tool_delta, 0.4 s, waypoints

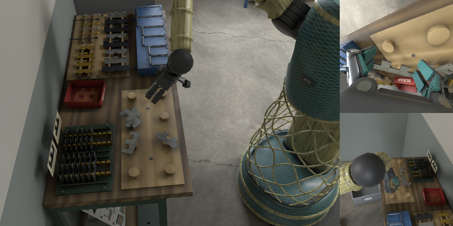R -53 960 992, -36 88 32, -53 9 -84, 99. Camera 1038, -1 74 67, 100 1 0

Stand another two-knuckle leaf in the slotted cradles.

R476556487489478419491
